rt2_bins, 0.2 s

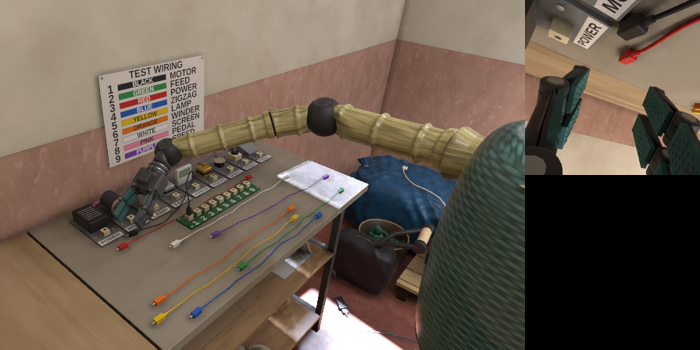R 953 60 76, -7 87 -49, -99 -10 -5, 55. Base. Camera 239 750 773, 36 -79 -50, -89 -46 7

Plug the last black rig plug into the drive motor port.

0 130 128 129 127 130 102 130 128 128 128
